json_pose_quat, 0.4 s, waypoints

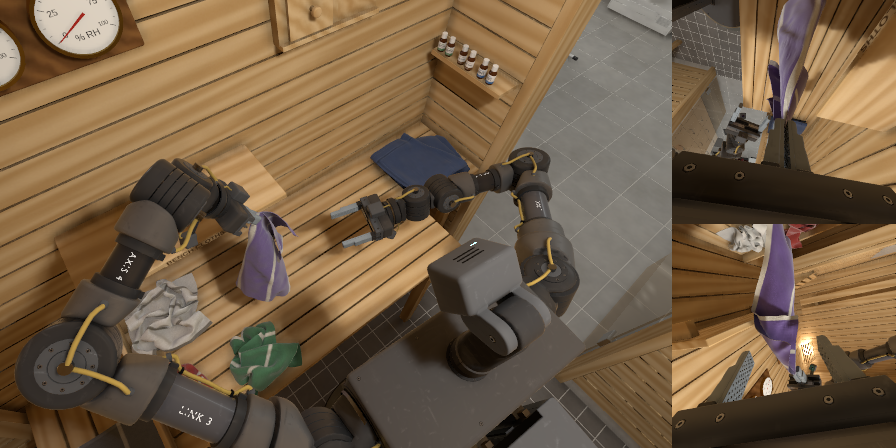R 461 -38 362, 23 97 -10, -97 23 0, 80. L 509 159 515, 6 -48 -88, 99 11 1, 3. Base. Camera 51 262 1189, 44 -30 -85, -54 -84 2
{"right": {"position": [0.461, -0.038, 0.362], "rotation": [0.527, -0.461, 0.580, 0.416], "gripper": 0.080}, "left": {"position": [0.509, 0.159, 0.515], "rotation": [0.189, 0.648, 0.720, -0.162], "gripper": 0.003}, "base": [0.000, 0.000, 0.000]}

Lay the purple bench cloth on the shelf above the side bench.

{"right": {"position": [0.461, -0.034, 0.370], "rotation": [0.528, -0.460, 0.580, 0.416]}, "left": {"position": [0.508, 0.162, 0.515], "rotation": [0.206, 0.593, 0.762, -0.161], "gripper": 0.006}, "base": [0.000, 0.000, -0.001]}
